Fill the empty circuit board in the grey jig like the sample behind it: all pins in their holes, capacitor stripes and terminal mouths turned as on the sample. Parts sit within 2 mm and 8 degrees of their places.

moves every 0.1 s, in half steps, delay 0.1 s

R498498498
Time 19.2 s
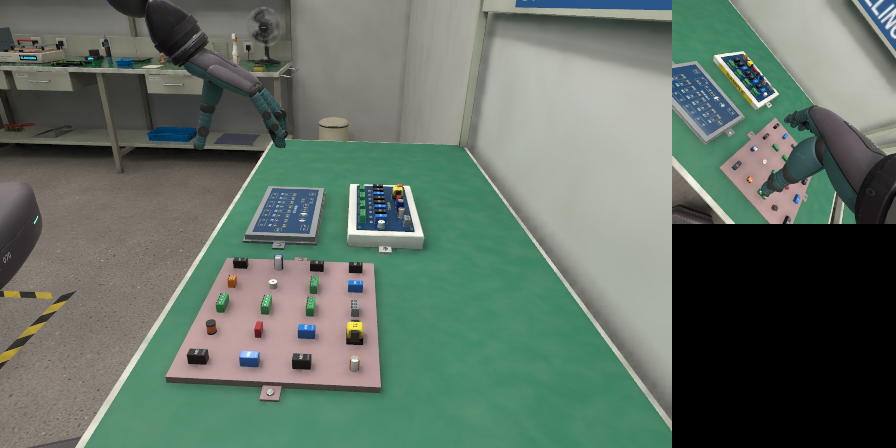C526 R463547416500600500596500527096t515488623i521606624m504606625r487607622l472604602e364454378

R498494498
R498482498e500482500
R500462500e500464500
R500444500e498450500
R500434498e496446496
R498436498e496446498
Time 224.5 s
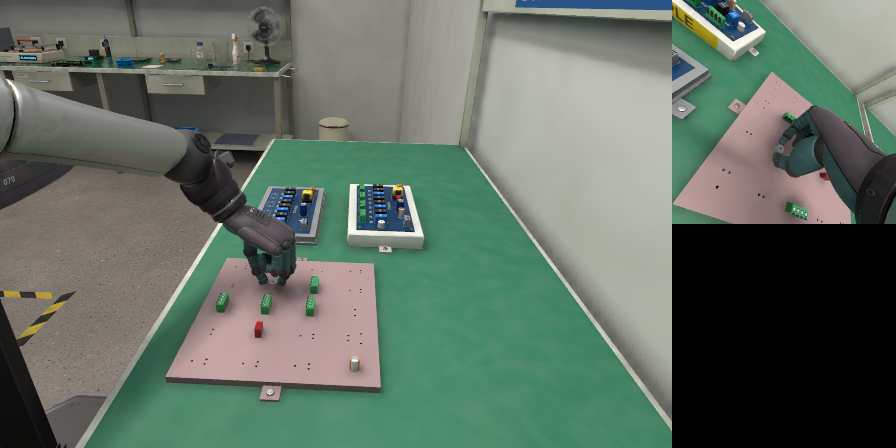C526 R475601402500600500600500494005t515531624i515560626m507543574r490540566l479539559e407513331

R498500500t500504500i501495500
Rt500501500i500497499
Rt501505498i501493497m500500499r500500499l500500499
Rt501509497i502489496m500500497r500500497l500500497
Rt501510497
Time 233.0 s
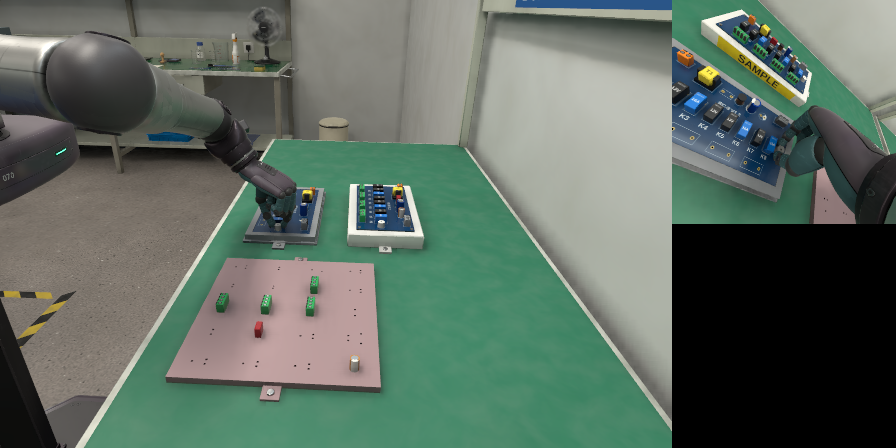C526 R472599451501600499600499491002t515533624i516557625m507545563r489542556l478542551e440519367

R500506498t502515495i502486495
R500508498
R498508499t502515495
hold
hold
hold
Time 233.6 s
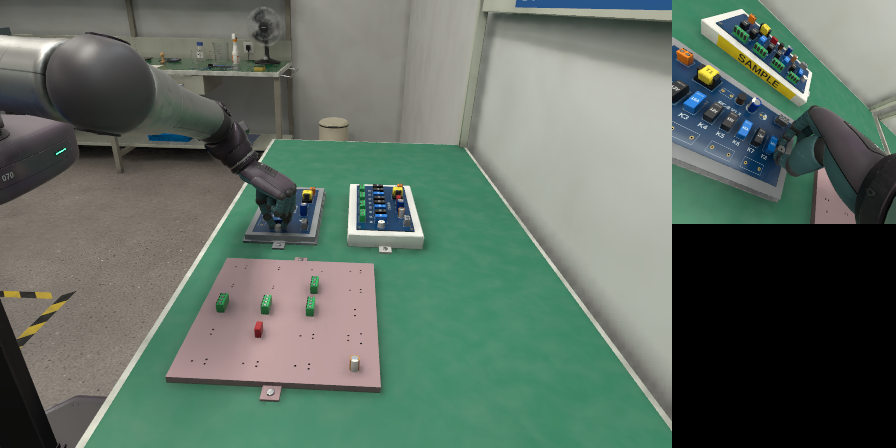C526 R472600451501600500600499491002t515534624i516557626m507545563r489542556l478542551e440520367

R498502499t501508498i501493498
R498498499t500499500i500499500
Rt500498500i500502500
R498496499t500496500i499504500
R498484499t500494500i499509499m500500502r500499502l500499501
R499470496t500494500m500497504r501497503l501498505
R504454485t500498500m500499507r500499506l500499503e489476480
R512446464m500500504r500499504l501498503e478468458
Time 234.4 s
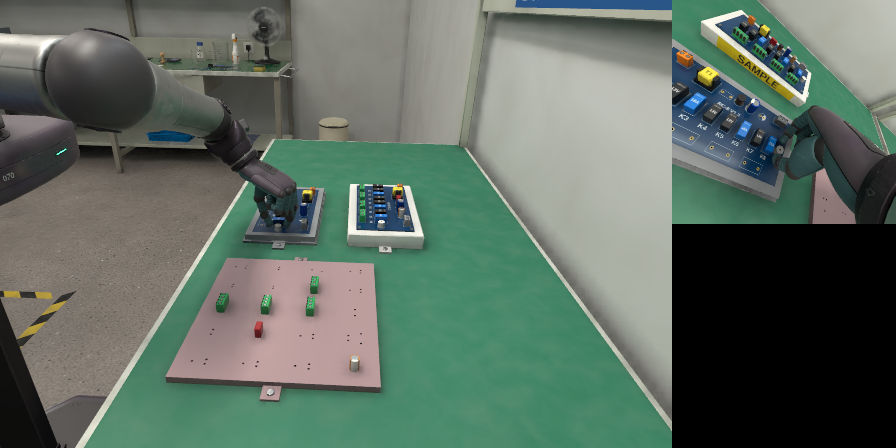C526 R472598451501600499600499491012t515527624i515565625m507544565r490541558l478541553e440518367

R522456431i500500501m500500503l501498503e459472434
R533472399m499500502r500500502
R542488377r500500502l500500502
R548492365m500500502r500500502e420476400
R550496358502498500500m500500502r500500502l500500501e416480407
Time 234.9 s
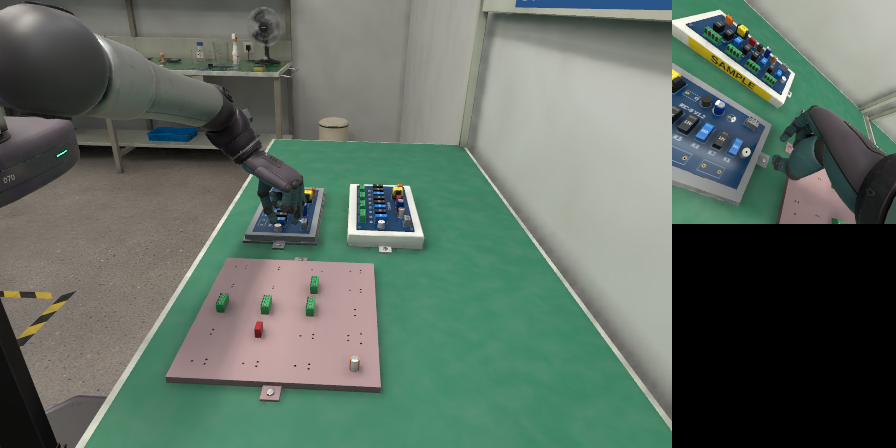C526 R478591435501600499600499491013t515527624i515567626m506543570r490540564l479538558e429511351

R550498356m500500502r500500502l500500502e413482412
R550500356m500500502e419482427
R550500356500498500500e423482438
R550500358m500501502e427484446
R550498358e433486454
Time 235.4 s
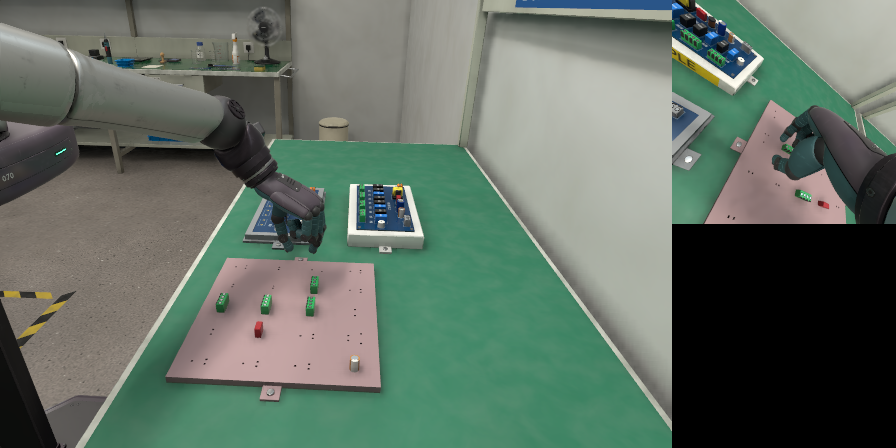C526 R488591407500600500600500493012t515527624i515567626m506543573r490540566l478539560e413508336

R550498358e442488463
R550498358500498498500e450486471
R550498358e457486477
R549498361e467492483
R547498369e476500487
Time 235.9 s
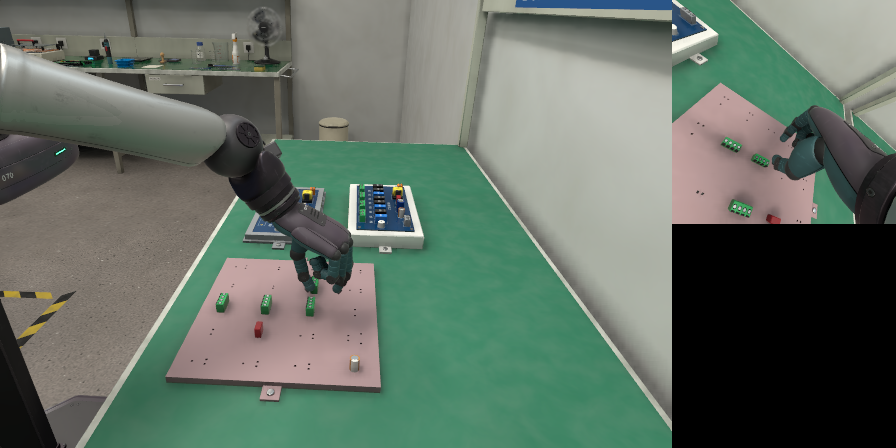C526 R499591379500600500600500494013t515527624i515567626m506543574r490540566l478539560e403505330

R542500383500500500500e483508490
R533510406e490516492
R522518431e494524493
R512524458
R505522480
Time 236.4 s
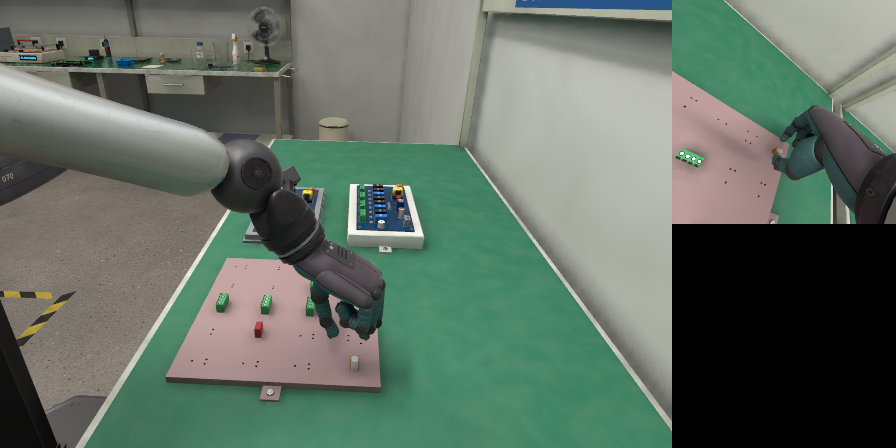C526 R506592359500600500600500494013t515527624i515567626m506543574r490540566l478539560e401507329

R502518493
R500510500
hold
R498502500
hold
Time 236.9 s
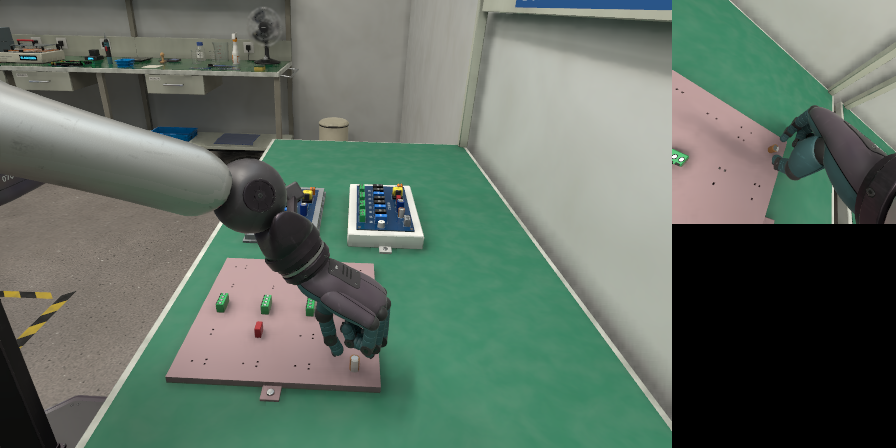C526 R507596356500600500600500494013t515527624i515567626m506543574r490540566l478539560e401510328

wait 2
R499498502
hold
R499498504
hold
R499498504
hold
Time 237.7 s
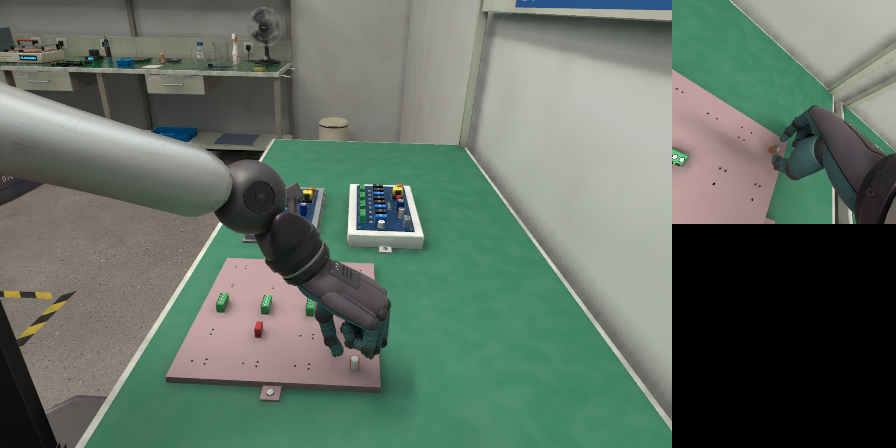C526 R507596357500600500600500494013t515527624i515567626m506543574r490540566l478539560e402510329

hold
hold
R499514502t500503501i500494500
R499526502
R499528502t500504500i501493499
R498520500t500506500i501493500
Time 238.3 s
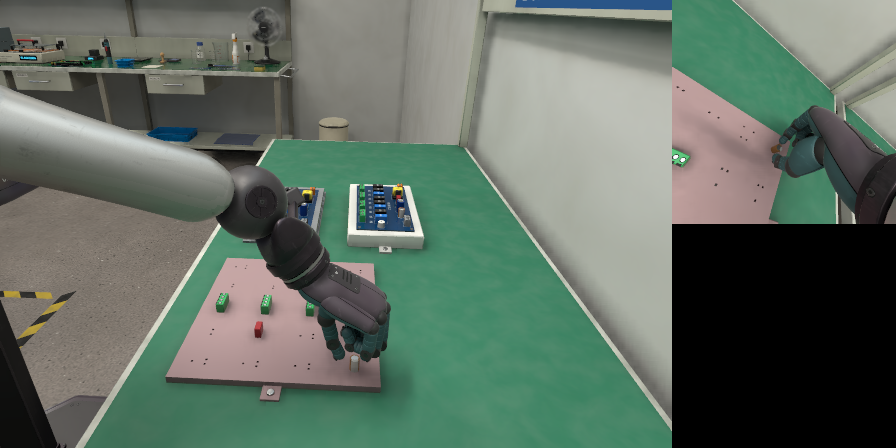C526 R507598357500600500600500494008t515530625i515562626m506544574r490540566l478539560e402511329

hold
Rt500505500
Rt500503499i500495498
Rt501506497i502490496m500500498r500501498l501501498
Rt501510496i502486495m500500497r500500497
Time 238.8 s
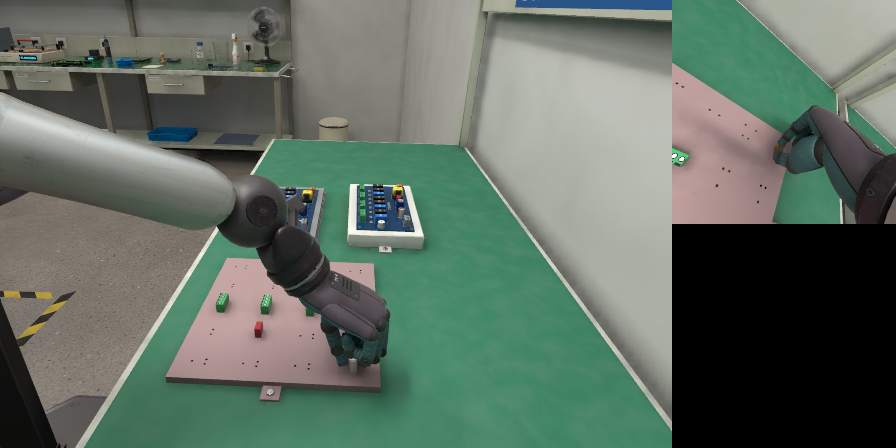C526 R507600357500600500600500494002t515534625i516558626m506544574r490540566l478539560e403512329

Rt501511496m500500497r500500497l501501497
Rm500500497r500500497
Rt501510497m500500497r500500497l501500498
R497496503m500500497r500500497l500500498
R497486503m500500497r500500497l500500498
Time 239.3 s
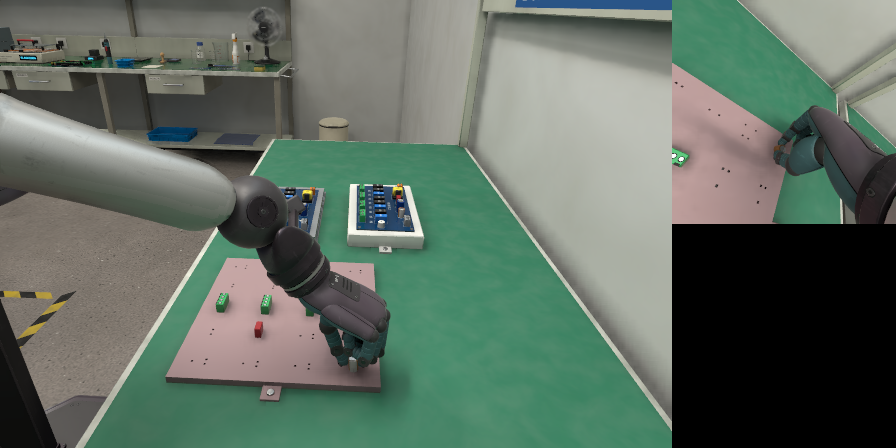C526 R507600357500600500600500494001t515534624i516557626m506544569r490540561l479540556e403512329

R497470505
R494450518m500500497r500501497l500501498
R489438538e497466503
R483446574m500500497l500501498
R476462605
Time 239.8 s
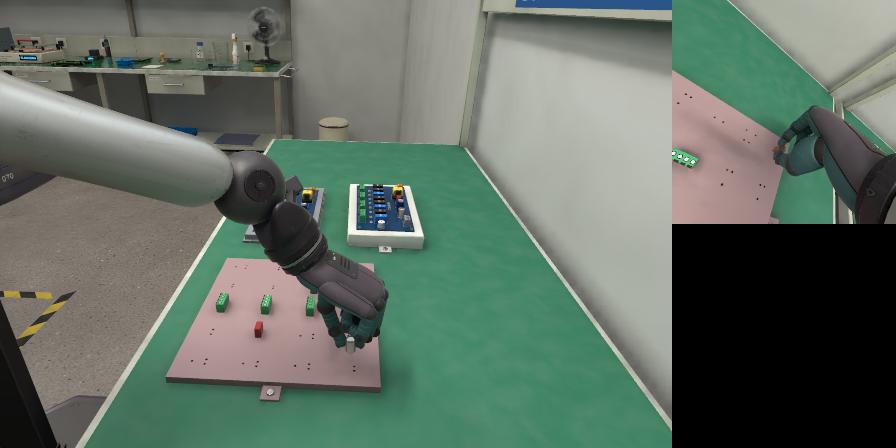C526 R506593360500600500600500494001t515534624i516557626m507544565r490541557l478541553e402508329

R470480631m500501498r500501499l500501498e529482520
R467490644e539494524
R466494650e548504529
R464498651500502498500m500500499r499501499e556508536
R464498651e564510544
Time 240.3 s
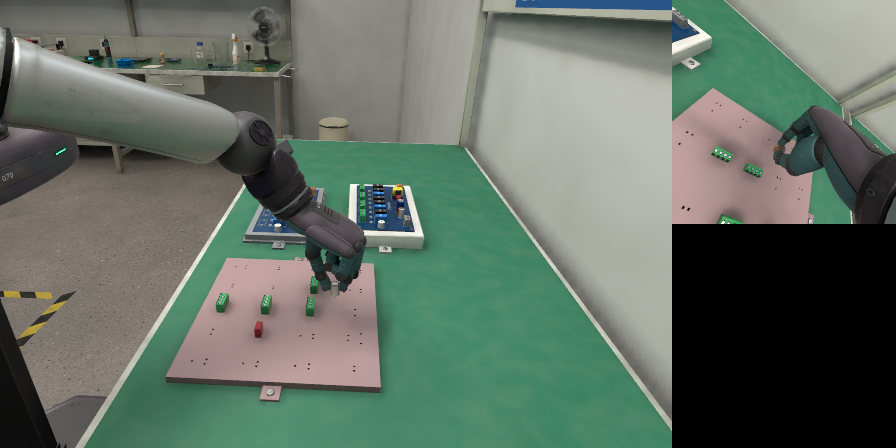C526 R500590386500600500600500494002t515534624i516557626m507545563r490542556l478542551e407505333

R465498653e570514551
R464498651e574514558
R464498651500502500500e579514570
R464498651e581516579
R464498651e581520587
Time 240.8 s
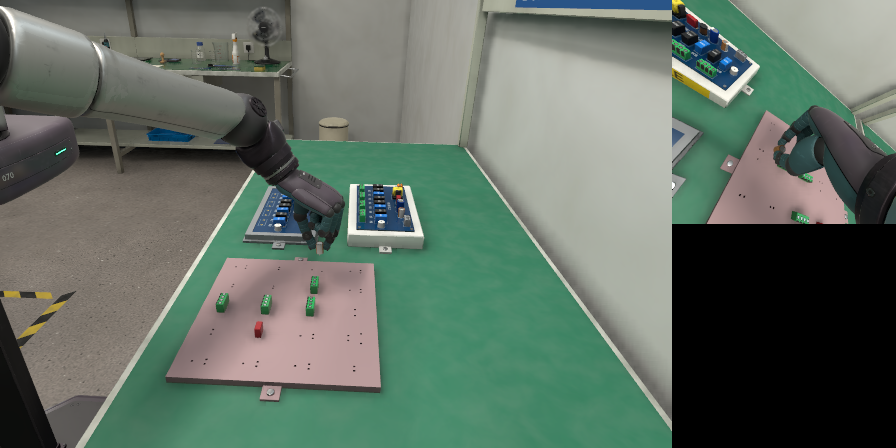C526 R494590416501600500600499492002t515534624i516557626m507545563r490543556l478542551e421507343

R462500651502502500500e578520594
R464500649e574520601
R463498647500502498500e572520612
R466500642e565518614
R468504631e555520610
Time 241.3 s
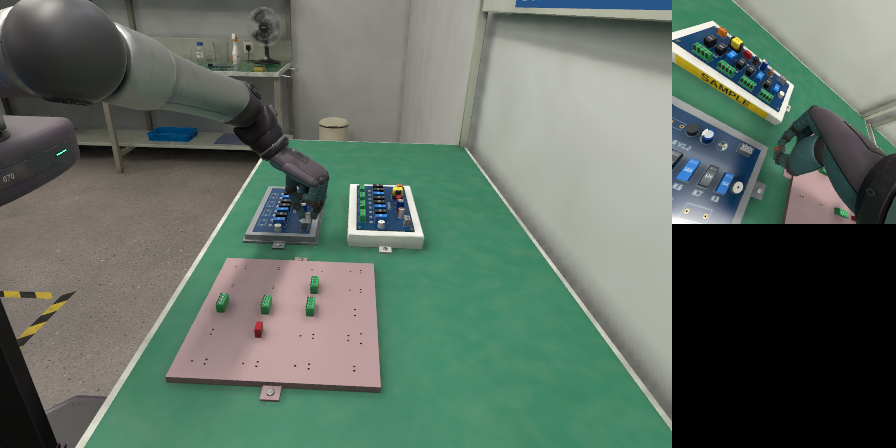C526 R487590446501600500600499491002t515534624i516557626m507545563r490543556l478542551e436510361

R473514609e542522599
R481524575e528524565
R489532540
R493530514502500500500
R497524503
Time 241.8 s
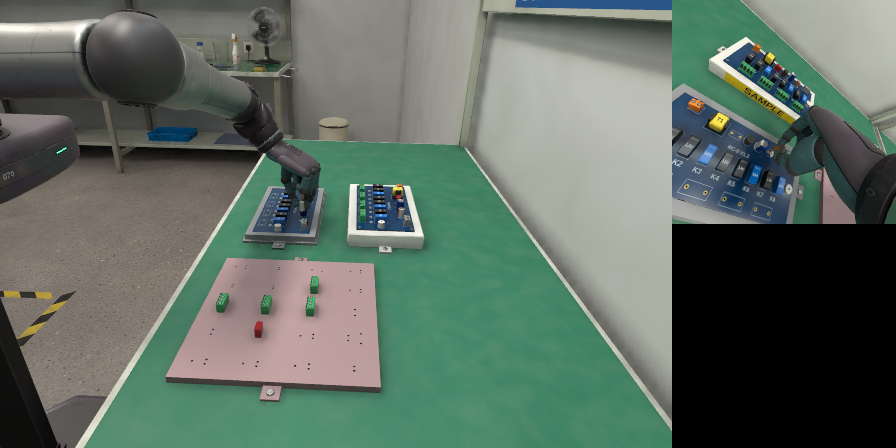C526 R483594463502600500600498491002t515534624i516557626m507545563r490543556l478542551e444515379

R498516499
hold
R500504498
hold
hold
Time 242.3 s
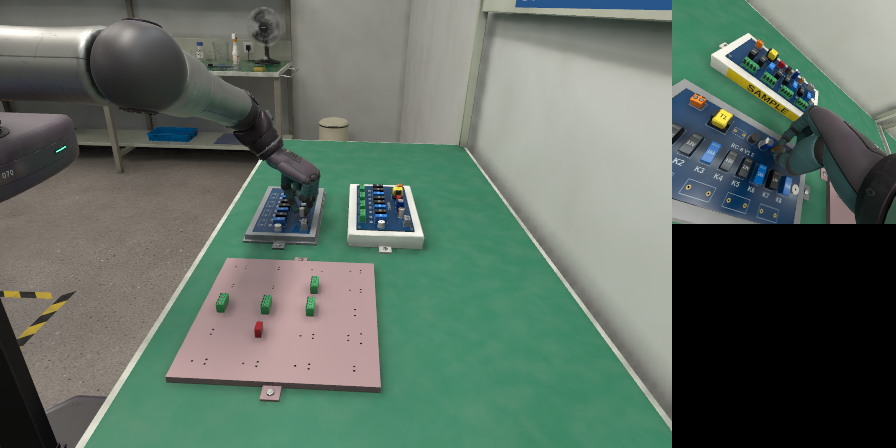C526 R483597463502600500600498491002t515534624i516557626m507545563r490543556l478542551e445517379

hold
hold
hold
R497498497
hold
R497498495
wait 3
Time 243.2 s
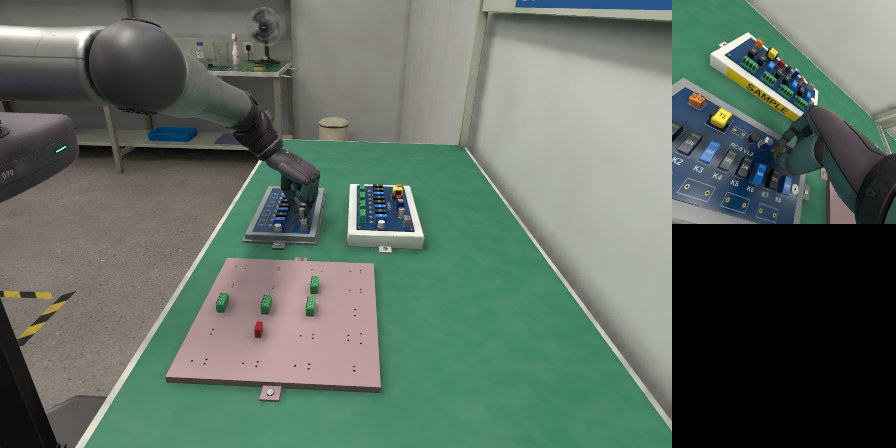C526 R483597463502600500600498491002t515534624i516557626m507545563r490543556l478542551e445517379

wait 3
R500500500
hold
R500502500
R498504500
R498506499
R498506499
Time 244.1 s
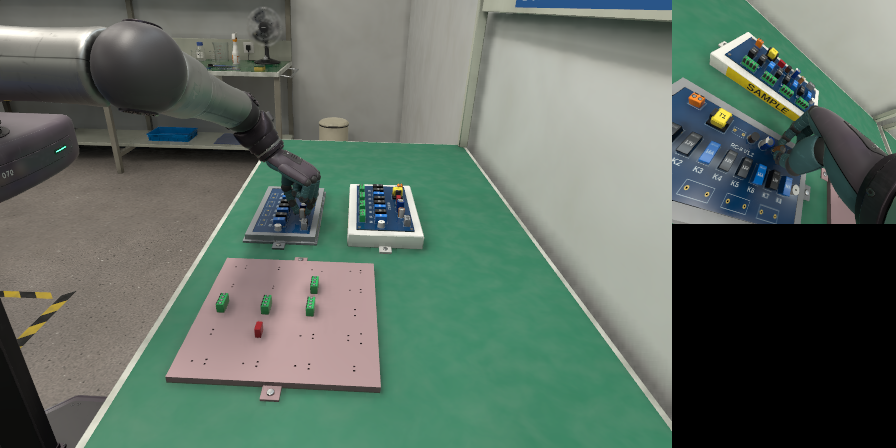C526 R484597463502600500600498491002t515534624i516557626m507545563r490543556l478542551e445517379

hold
R498504499
hold
hold
R499506496t501513496i503484494
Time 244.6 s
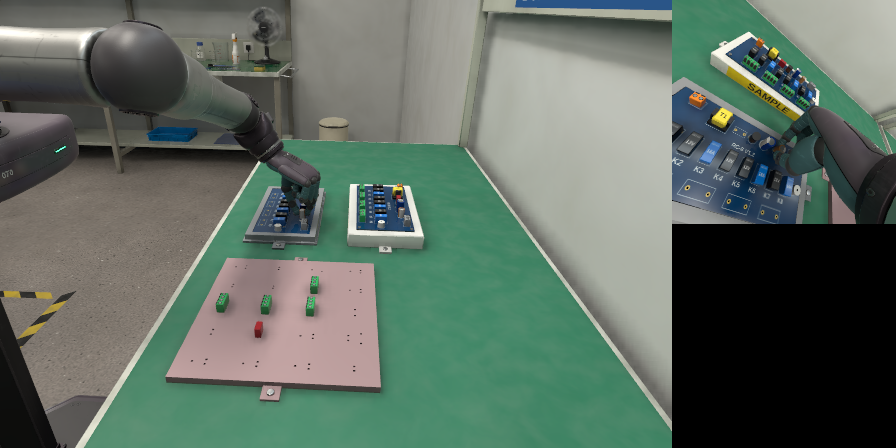C526 R484598463502600500600498491001t515534624i516557626m507545563r490543556l478542551e445517380

Rt501514496i503484493
R497508497i503484493
hold
hold
hold
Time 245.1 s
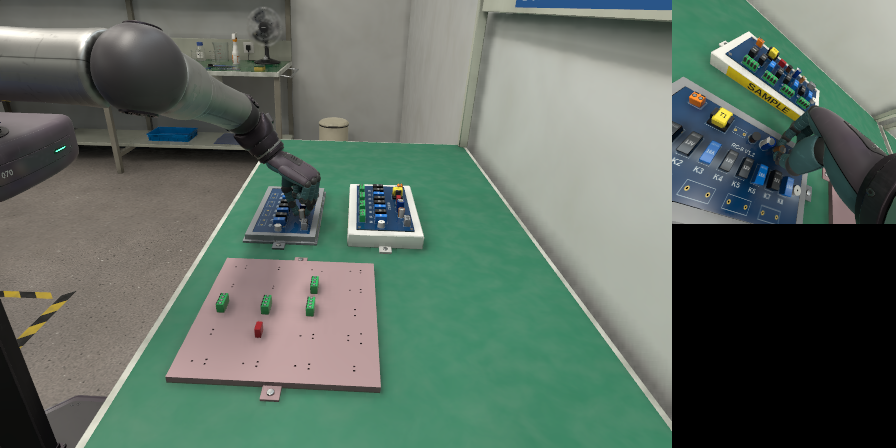C526 R484598463502600501600498491002t515533624i516555625m507545563r490543556l478542551e445517380

R499498496
R499492496e497502497
R499492496
Rt502516495i502486495
R500496498
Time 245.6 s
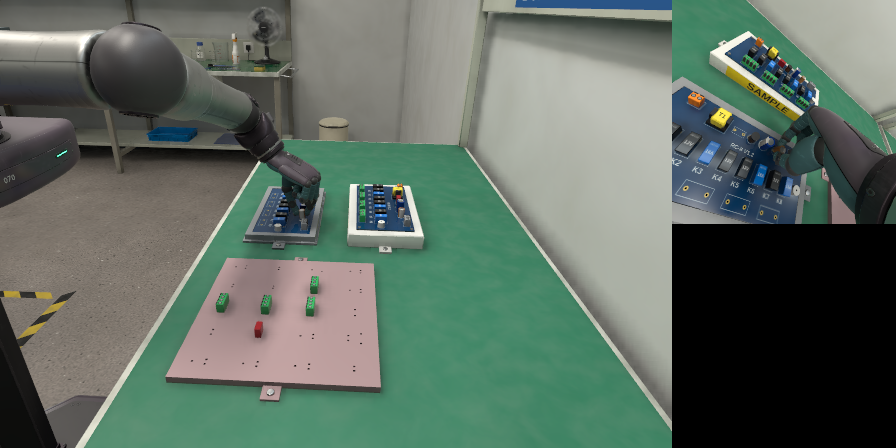C526 R484598463502600500600498491002t515533624i516555625m507545563r490543556l478542551e445518379

R498502499
R498506499
R498508499500498500500
hold
R498504499
hold
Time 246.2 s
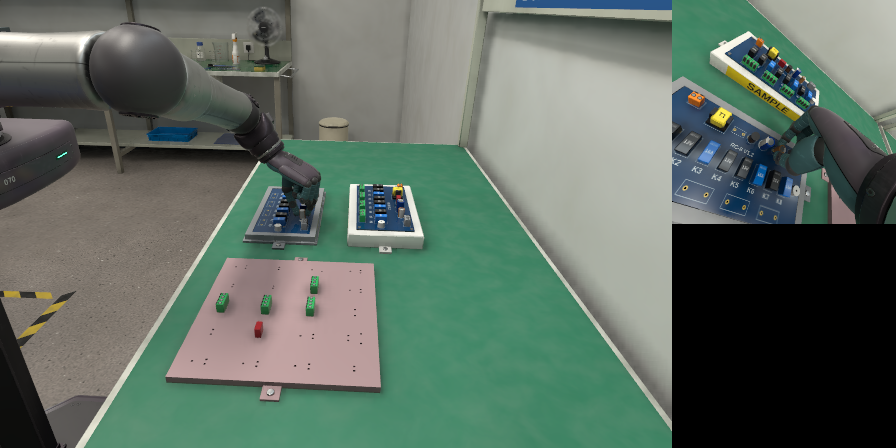C526 R484598463502600500600498492001t515534624i516556625m507545562r490543556l478542551e445518379

hold
R498498499
R498492499
R498490499
R498490499
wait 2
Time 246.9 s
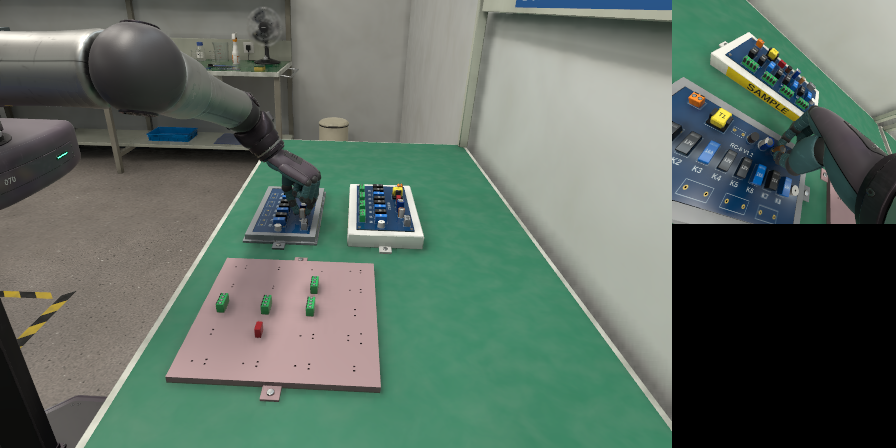C526 R484597463502600500600498492002t515534624i516556625m507545562r490543556l478542551e445517379

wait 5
R498500500
R498502500
R498504500
R498506500
R498506499
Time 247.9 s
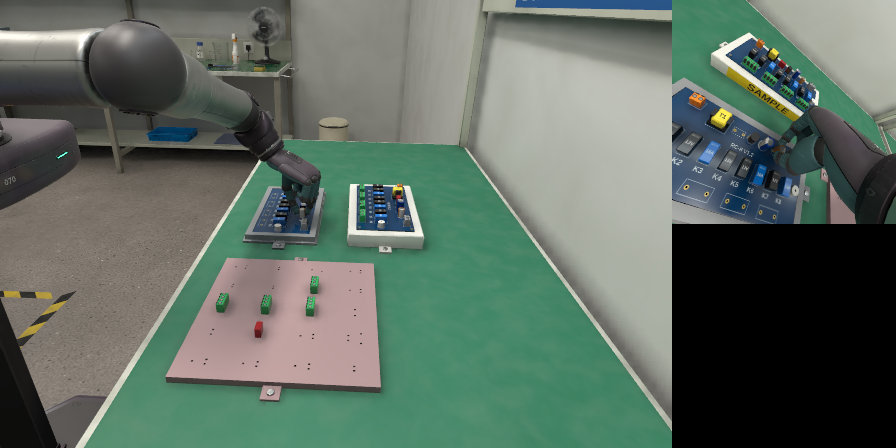C526 R484597463502600500600498492002t515534624i516556625m507545562r490543556l478542551e445517379

R498506499
hold
hold
R500506498
hold
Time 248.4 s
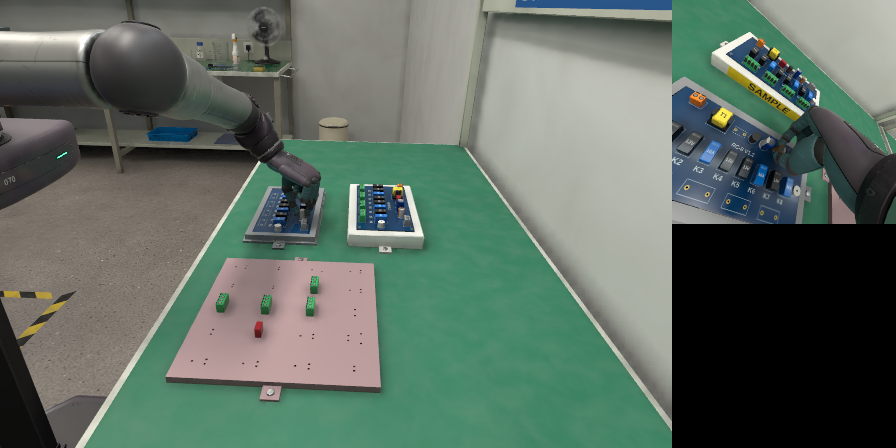C526 R484598463502600500600498492001t515534624i516556625m507545562r490543556l478542551e445517379

hold
R498506499
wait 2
R497500497
R497492497
R497490497
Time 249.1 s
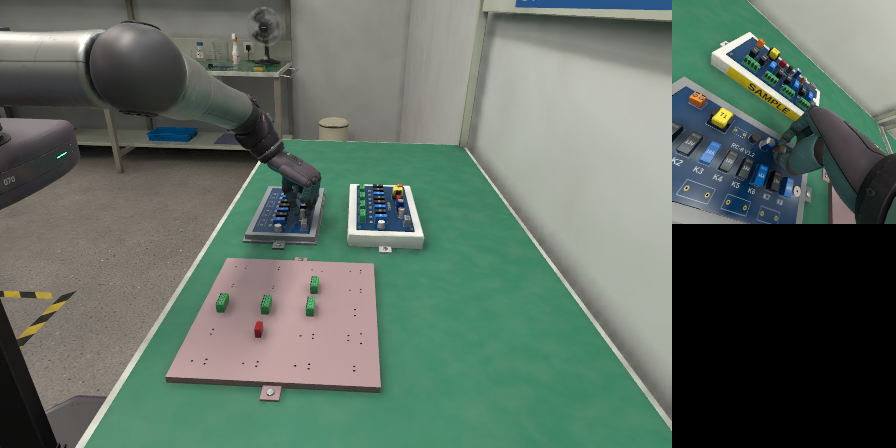C526 R484598463502600500600498492001t515534624i516556625m507545562r490543556l478542551e445517379

R498490499
hold
hold
hold
hold
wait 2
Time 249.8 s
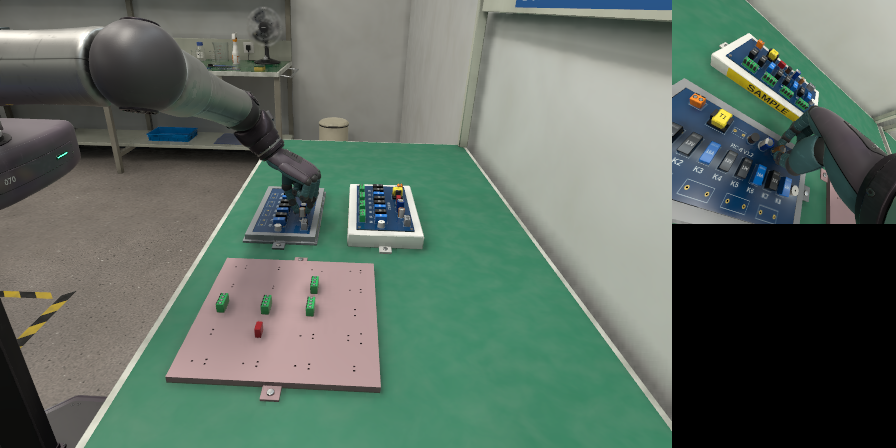C526 R484597463502600500600498492001t515534624i516556626m507545562r490543556l478542551e445516379

Rt504515495i503485494
hold
hold
R500500498
hold
R500504498
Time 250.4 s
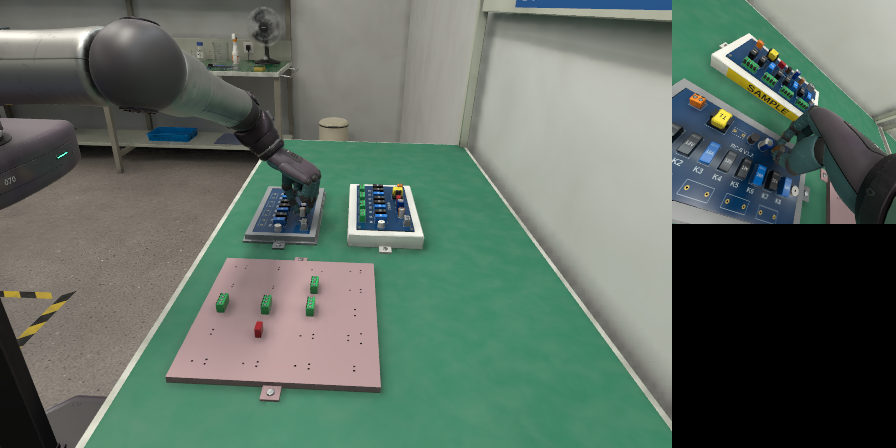C526 R484597463502600500600498492001t516534624i517556626m507545562r490543556l478542551e445516379

R500506498
R498506499
R498506499e500512502
R498504499
hold
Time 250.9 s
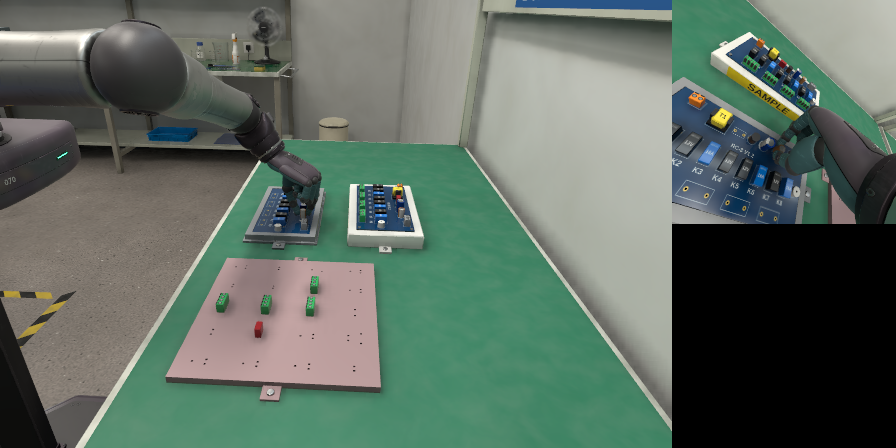C526 R484598463502600500600498492001t516534624i517556626m507545562r490543556l478542551e445517379

hold
hold
R498504499
R498506499
hold
R497506497
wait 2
R498500499
R498492499
R498490499
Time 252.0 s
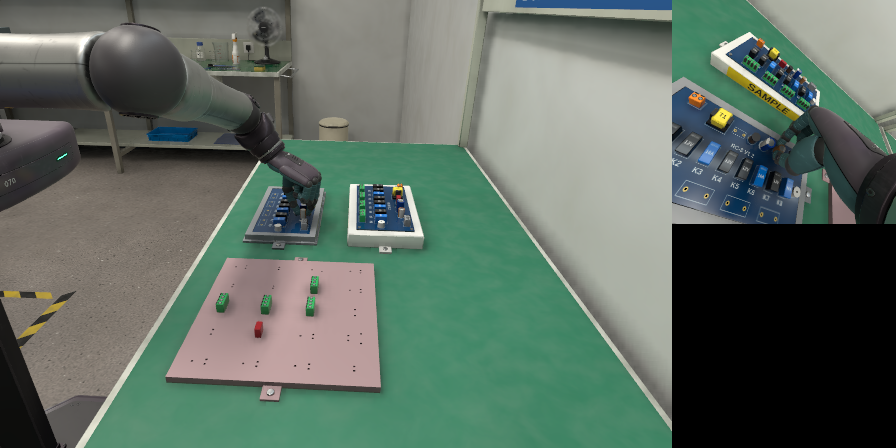C526 R484598463502600500600498492001t516534624i517556626m507545562r490543556l478542551e445518379

R498490499
hold
R498494499
hold
hold
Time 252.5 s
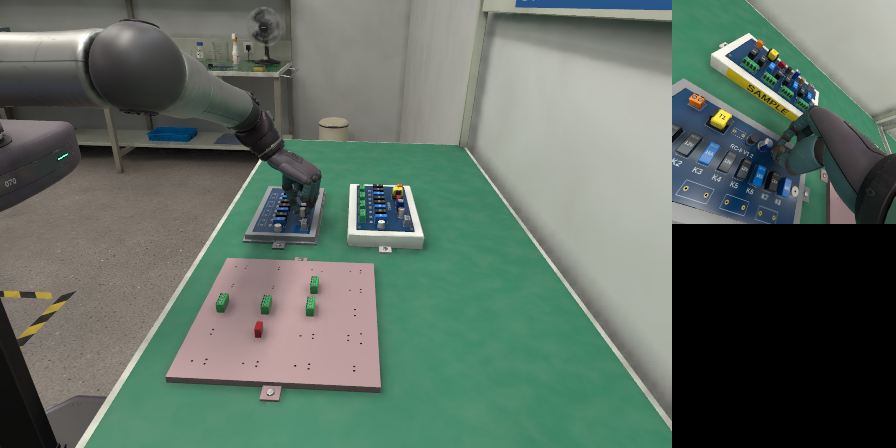C526 R484597463502600500600498492001t516534624i517556626m507545562r490543556l478542551e445517379

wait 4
R495498497
R493500496
hold
R495500497
R498502499
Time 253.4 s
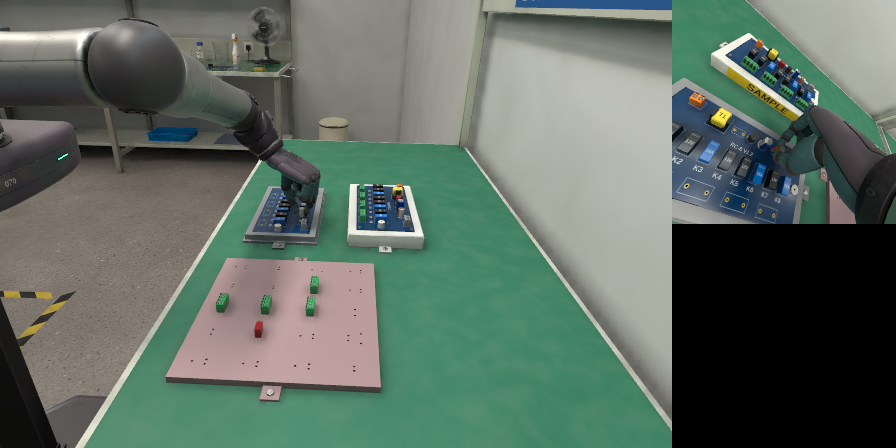C526 R483597463502600500600498492001t516534624i517556626m507545562r490543556l478542551e444517379

R498504499
R498506499
R498506499
hold
hold
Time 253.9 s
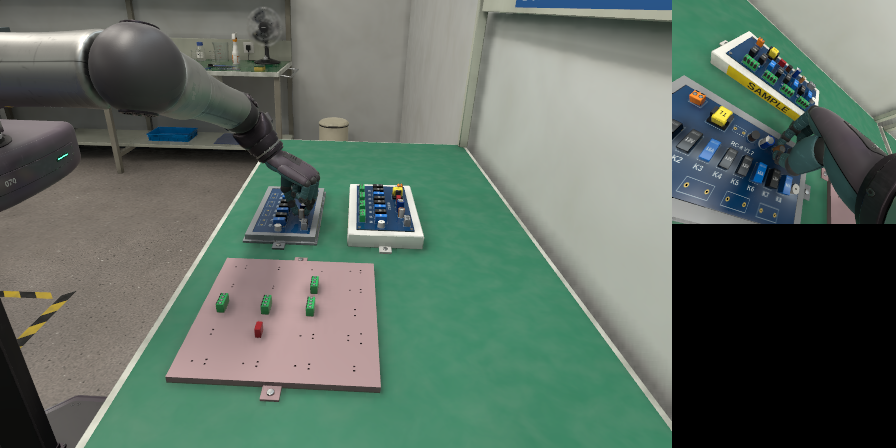C526 R483598463502600500600498492001t516534624i517556626m507545562r490543556l478542551e445517379

R498498499
R498492499
R498490499
R500490498
R500492498
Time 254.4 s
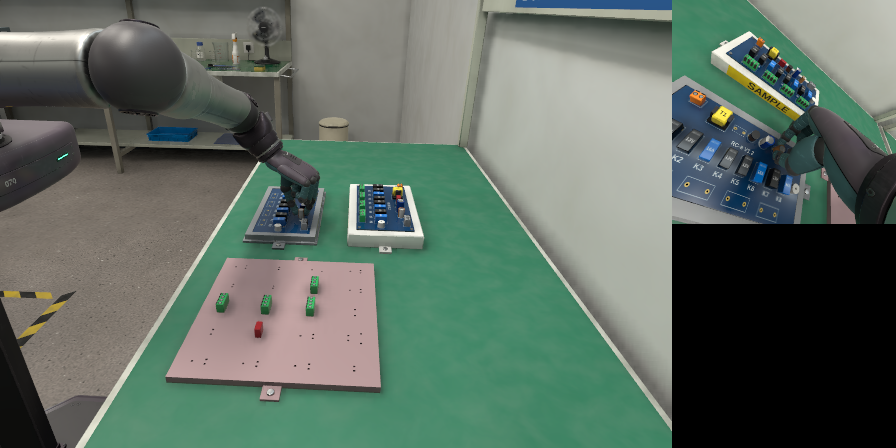C526 R483597463502600500600498492001t516534624i517556626m507545562r490543556l478542551e444517379

hold
hold
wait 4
R498500500
R500502502
R500504502
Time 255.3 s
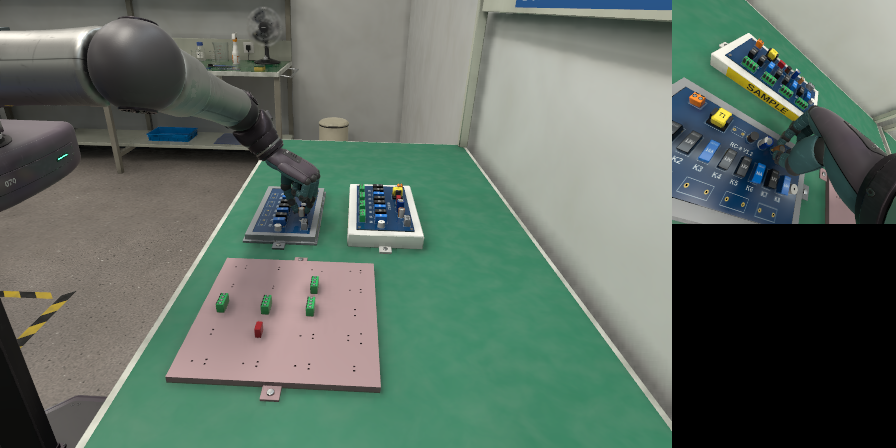C526 R483597463502600500600498492001t516534624i517556626m507545562r490543556l478542551e444516379

R500504500
R498506499
R498506499
hold
hold
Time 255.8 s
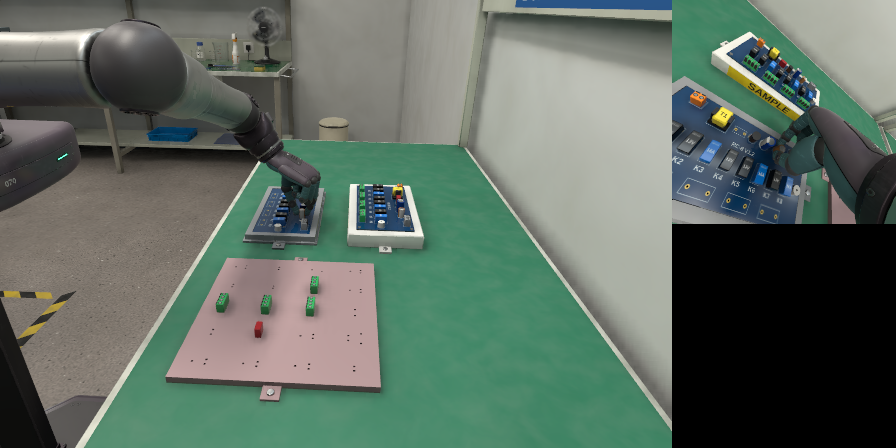C526 R484598463502600500600498492001t516534624i517556626m507545562r490543556l478542551e445517379

hold
R498504499
R498506499
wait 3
R498508499
R498510499
R498512499
R497512497
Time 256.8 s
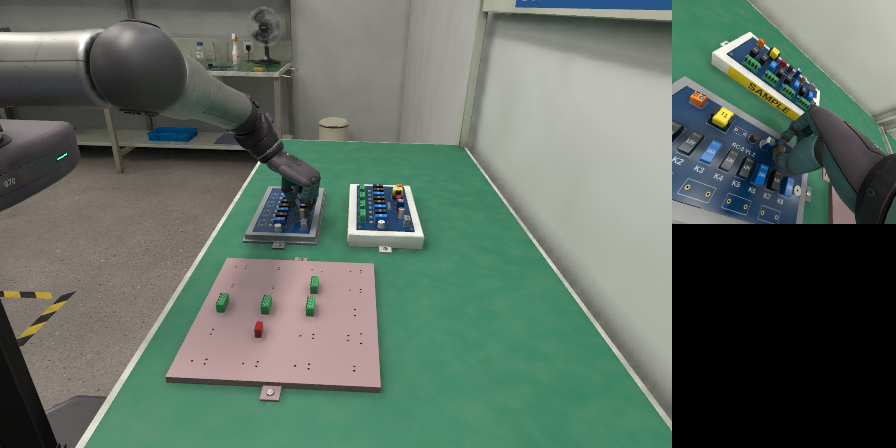C526 R484598463502600500600498492001t516534624i517556625m507545562r490543556l478542551e445517380

Re500516500
hold
hold
hold
hold
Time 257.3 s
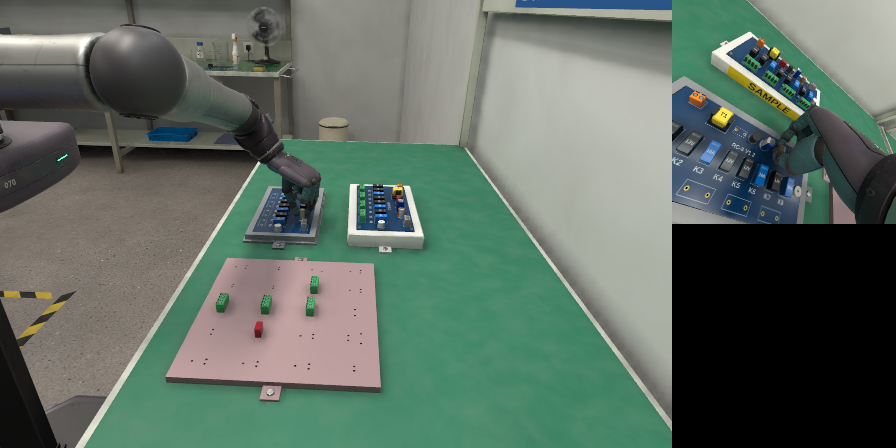C526 R484598463502600500600498492001t517534624i517555625m507545562r490543556l478542551e445518379

R496514499t501518494i502483492
R496516499t502524491i503477489
R495518497i504477489
hold
hold
